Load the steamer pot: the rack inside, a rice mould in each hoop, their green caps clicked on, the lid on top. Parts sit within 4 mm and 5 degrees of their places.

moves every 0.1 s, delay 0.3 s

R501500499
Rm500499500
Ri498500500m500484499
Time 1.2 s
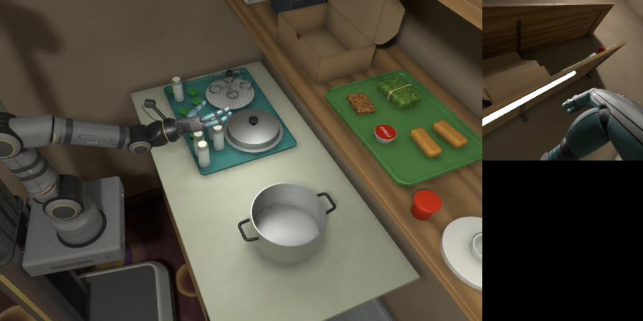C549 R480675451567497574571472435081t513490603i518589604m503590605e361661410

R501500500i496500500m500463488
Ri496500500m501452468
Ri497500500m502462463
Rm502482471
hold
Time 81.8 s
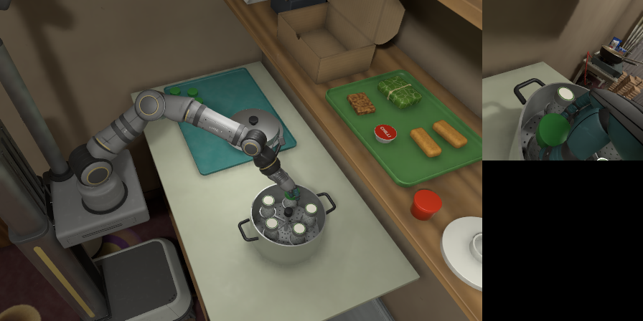C549 R537750437528594519554501416033t513507605i512569606m505537553e433691470

R498484502
R493476509m500500503
R485471519500499500500
R475474531500497500500m500500501e470482520
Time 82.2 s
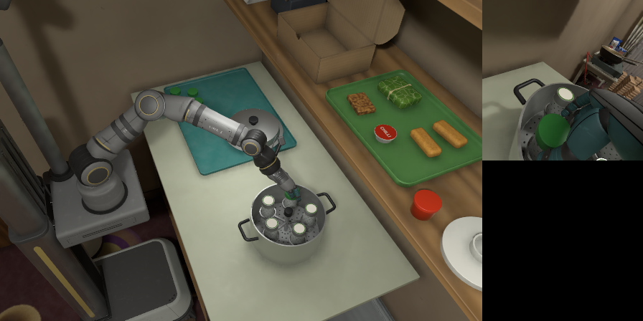C549 R537749436528594519554501416040t513504605i513575606m505537558e433690470

R467481541500496500500e462481525
R463490547500496500500e458483526
R461496549500495500500
R461501549500495500500
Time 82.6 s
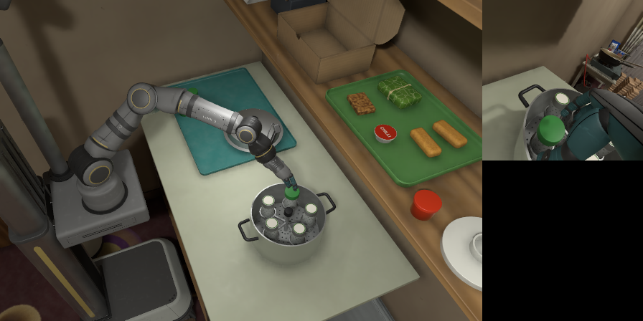C549 R532740442528594519555501416040t513503604i513575606m505537562e427685473

R461504550500494500500
R461506550500494501500
R461507549500493501500
R461508549500493501500
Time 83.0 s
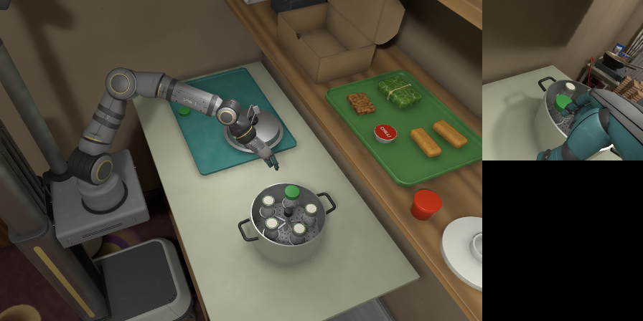C549 R517737460528594521560500420040t513503604i513575606m505537562e411679482

R461508549500493500500
R462508549500493500500
R462508549500493500500
R462508549500493501500
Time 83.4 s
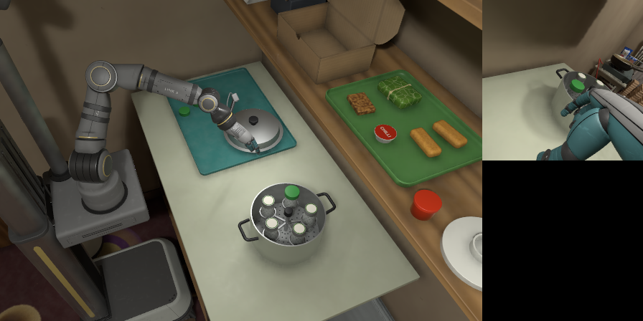C549 R503740478526594523566500425040t513503605i513575606m505537562e395677486

R462508549500492501500
R461509548500492501500
R462509548500492500500
R462509549500493500500
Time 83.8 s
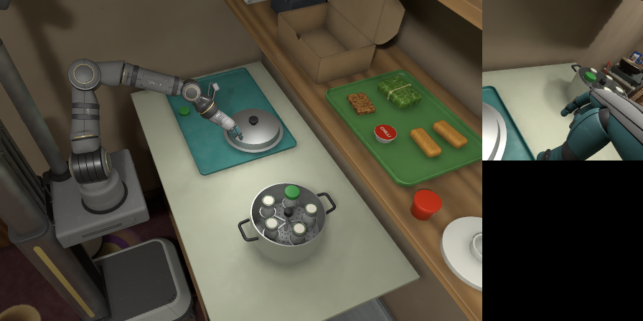C549 R488743496524594525573500431040t513503605i513575606m505537562e381679489

R462510549500493500500
R462511549500493500500
R462513548500493500500
R463513548501494501500
